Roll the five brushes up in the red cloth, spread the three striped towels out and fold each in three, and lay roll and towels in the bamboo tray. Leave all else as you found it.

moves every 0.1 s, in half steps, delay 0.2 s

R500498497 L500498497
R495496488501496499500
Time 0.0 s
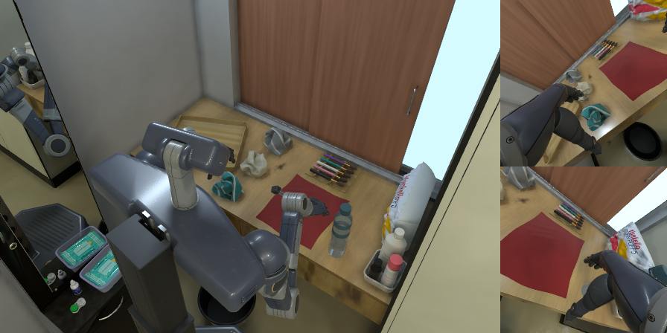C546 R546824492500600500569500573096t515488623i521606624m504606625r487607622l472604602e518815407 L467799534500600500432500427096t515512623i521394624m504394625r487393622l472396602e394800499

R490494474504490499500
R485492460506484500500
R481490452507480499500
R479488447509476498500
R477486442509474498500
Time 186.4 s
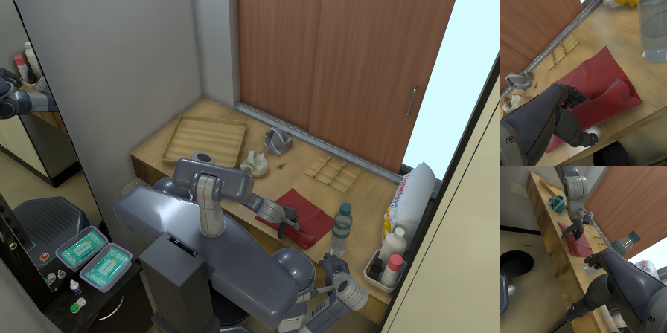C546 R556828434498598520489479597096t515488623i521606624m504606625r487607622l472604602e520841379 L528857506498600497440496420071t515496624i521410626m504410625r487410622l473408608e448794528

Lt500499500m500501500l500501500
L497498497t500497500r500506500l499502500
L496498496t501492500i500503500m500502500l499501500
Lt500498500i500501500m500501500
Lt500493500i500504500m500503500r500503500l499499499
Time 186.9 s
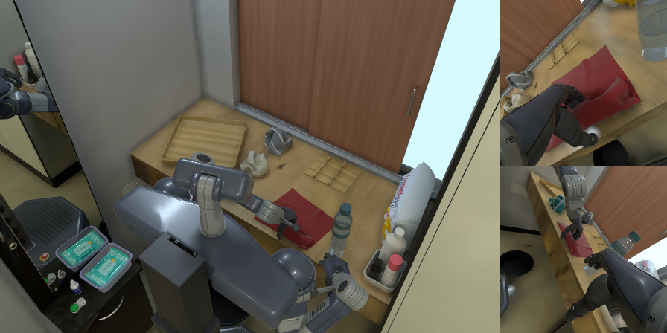C546 R556828434498598520489479597096t515488623i521606624m504606625r487607622l472604602e520841379 L528857505498600497440496420069t515494624i521410626m504410625r487413622l473415610e448794528

L499500499t500503500i500501500m500501500r500497500l499494498
Ll499494498
Li500499500
Ll499495498
hold
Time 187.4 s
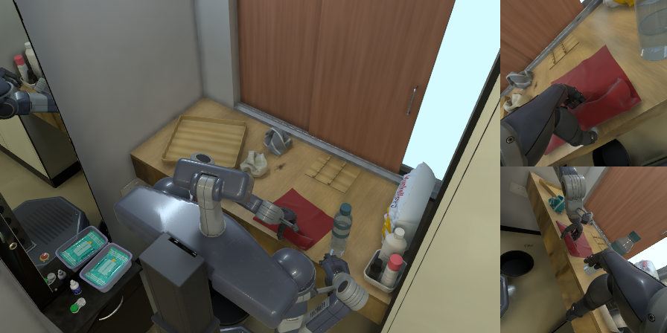C546 R556828434498598520489479597096t515488623i521606624m504606625r487607622l472604602e520841378 L528857505498600497440496420067t515494624i521412626m504412625r487411622l473414610e448794528

hold
hold
Lt500501500i500499500m500499500r500499500l499495499
L500498500t500504500i500496500m500496500r500496500l499493498
L501496501l500493498
L501490501504500496500t500505500i500496500m500495500r500496500l500495498
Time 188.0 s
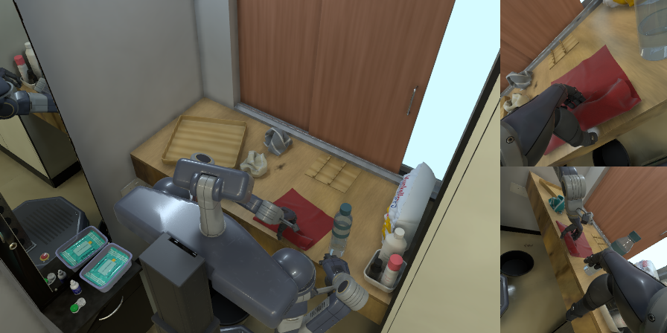C546 R556828434498598520489479597096t515488623i521606624m504606625r487607622l472604602e520841378 L528857505498600497440496420069t515495624i521411626m504411625r487411622l472411609e448794528

L500482500509500495500
L496462498513500491500
L493448493516500488500e504480507
L480464475516500488500
L467490454516500488500
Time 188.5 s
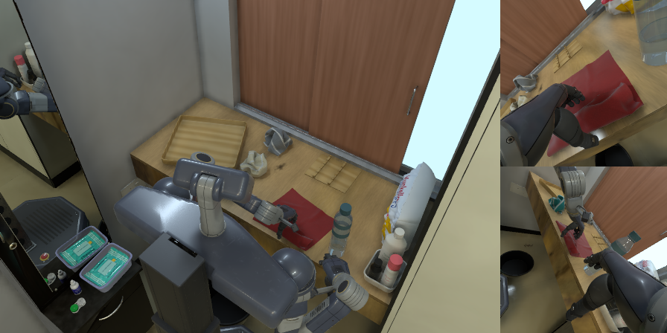C546 R556828434498598520489479597096t515488623i521606624m504606625r487607622l472604602e520841378 L528851505504600505440506420079t515500624i521406626m504406625r487406622l472404607e448792529

L459502446516500488500
L459504446516500488500e525524486
L459506446516500488500e535522482
L461504449515500489500
L476502468
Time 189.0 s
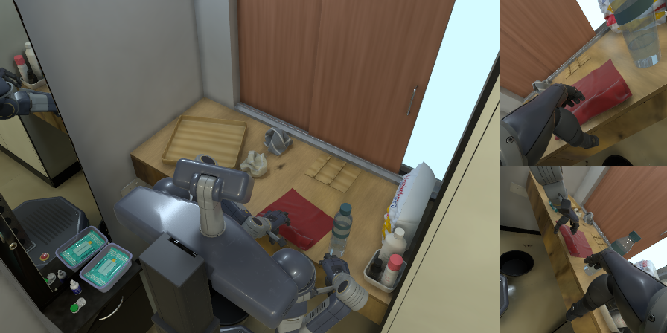C546 R556828434498598520489479597096t515488623i521606624m504606625r487607622l472604602e520841378 L519848493515597520442526423079t515501624i521406626m504406625r487406622l472404607e453797526

hold
hold
L500500500500500500500
hold
Li500499500
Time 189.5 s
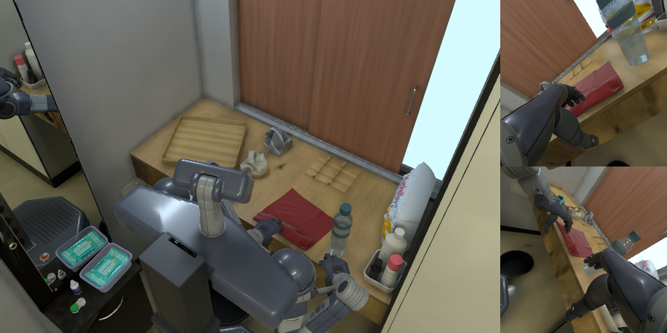C546 R556828434498598520489479597096t515488623i521606624m504606625r487607622l472604602e520841378 L515849488519595525443531424079t515501624i521406626m504406625r487406622l472404607e456800524

Lt517493501i501491498m500496501r500499500
Lt545466495i502479493m500483500r500490499l499498499
Lt557439478i504461480m500462493r498475494l496492496
Lt538421460i504462476m500455485r496458482l491480487
Lt500426455i503475482m500464482r496462479l490476481
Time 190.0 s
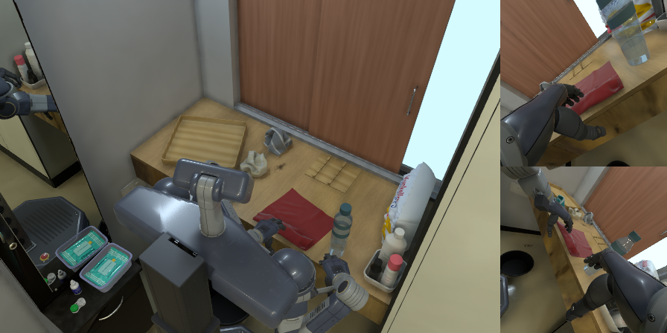C546 R556828434498598520489479597096t515488623i521606624m504606625r487607622l472604602e520841378 L515849488519595525443531424072t558472621i523385619m504387625r487395621l471402606e456800524

Lm500483488r498480487l493484485
Lt483477485i501495494m500490491r499491492l496492491
Lt493492493m500493493r499495495
L496504498t495496498
L493522493506500497500t496498500
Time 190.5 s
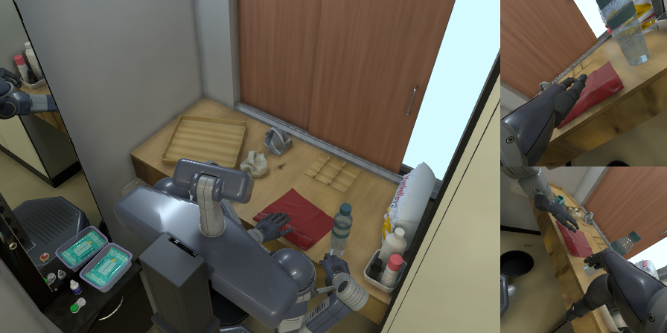C546 R556828434498598520489479597096t515488623i521606624m504606625r487607622l472604602e520841378 L515849488519595525443531424030t559398575i526358598m504348604r483357600l461380589e456800524

L491542490509500495500
L491550487509500492500t499500500l500497497e515524481
L489550485509500492500e517526480
L489550485510500493500e514530477
L489548488510500493500l499498498e511530476
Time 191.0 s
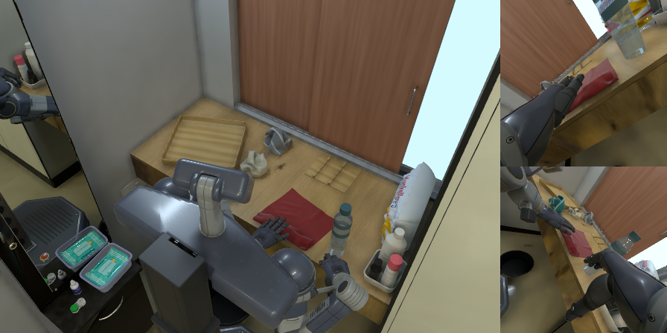C546 R556828434498598520489479597096t515488623i521606624m504606625r487607622l472604602e520841378 L514858486523592531445538426029t555396575i526357596m504346602r482355597l461379588e458804521

L493538493l499498497e505520485
L497526497
L499522501l500500499
L499520501l500501501
hold
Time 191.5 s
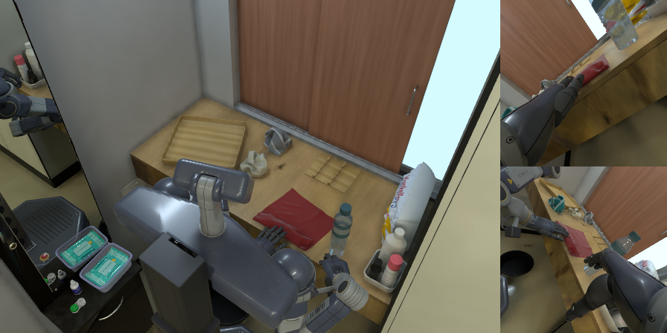C546 R556828434498598520489479597096t515488623i521606624m504606625r487607622l472604602e520841378 L513869484526590536446544428030t556396574i526357596m504346602r482355597l460376584e460811516

L499502499
hold
hold
L501502501
L501506504
L503506506
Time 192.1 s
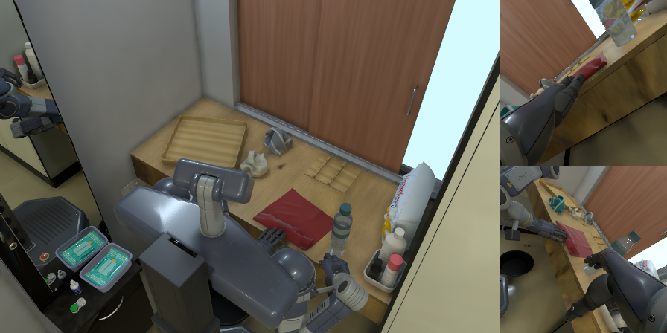C546 R556828434498598520489479597096t515488623i521606624m504606625r487607622l472604602e520841378 L513871485526590535446544428030t556396574i526357596m504346602r482355597l460377585e460811516

L503504506
L505502509
L508502512
L509500513
L509500513i500501502
